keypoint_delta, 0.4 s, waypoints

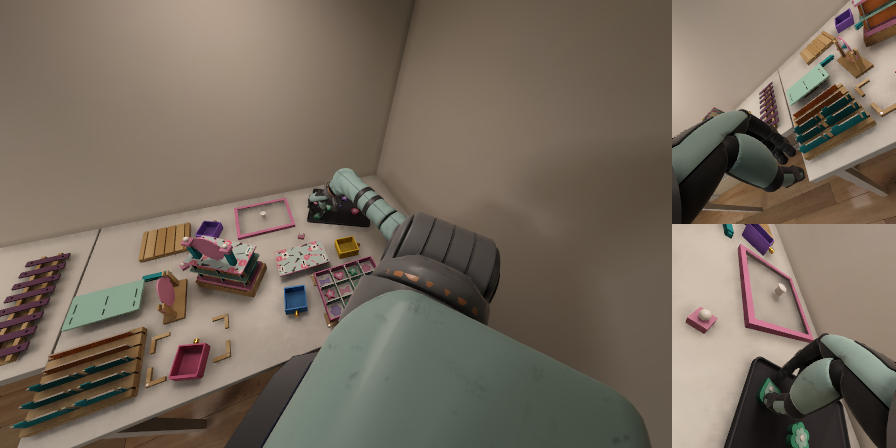R -39 607 593, 0 100 0, -92 0 39, 9, tips 12 24 104, 13 55 105, 6 37 62. L -466 441 -77, 0 100 0, 59 0 -80, 14, tips 13 -26 105, 17 -52 106, 3 -52 106. Base. Head -59 46. Camera 637, 4 75 66, 100 -5 0

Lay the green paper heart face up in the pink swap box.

R500509500504499498496499502t500500500i500500500m500500500 L500500500503500496498500503t500500500i500499500 B500500500 E500500
